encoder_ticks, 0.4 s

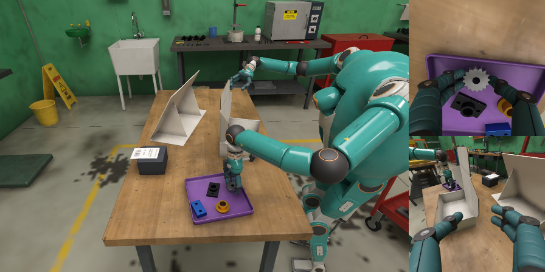R joints 42 59 -19 80 125 -66 22, 550 -244 1012, 29 89 -36, 95 -31 0, 50, tips 0 -34 145, 12 33 146, -12 33 147. L joints 55 61 -50 89 74 -86 -24, 482 328 825, 0 0 -100, -50 87 1, 41, tips 0 29 145, 12 -28 147, -12 -29 147. Torso joints 482. Base. Camera 415 1014 1495, 21 -81 -54, -97 -24 -2
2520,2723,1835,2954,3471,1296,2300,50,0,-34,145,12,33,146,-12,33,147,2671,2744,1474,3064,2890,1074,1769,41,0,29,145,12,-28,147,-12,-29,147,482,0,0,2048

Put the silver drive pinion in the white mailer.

2520,2722,1835,2953,3471,1296,2299,50,0,-34,145,12,34,146,-12,33,147,2727,2772,1510,3115,2944,991,1808,26,0,16,142,12,-17,144,-12,-19,144,482,0,0,2048
